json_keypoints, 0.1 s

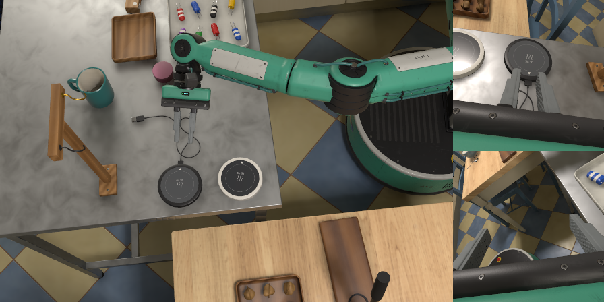R 596 -18 972, -19 85 -50, 93 0 -36, 110. L 814 465 947, 5 84 -54, 100 1 9, 22. Camera 606 928 2011, 9 -38 -92, -99 -8 -6
{"right": {"points": [618.3, -119.9, 1031.5, 535.1, -18.0, 995.0, 656.6, -18.4, 948.6]}, "left": {"points": [808.4, 364.4, 1012.2, 834.9, 465.3, 949.3, 793.2, 465.1, 945.4]}}

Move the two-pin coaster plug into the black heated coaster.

{"right": {"points": [618.4, -119.8, 1031.4, 535.2, -17.9, 994.9, 656.7, -18.3, 948.6]}, "left": {"points": [805.7, 361.5, 1017.9, 831.7, 462.4, 954.9, 790.0, 462.1, 951.1]}}
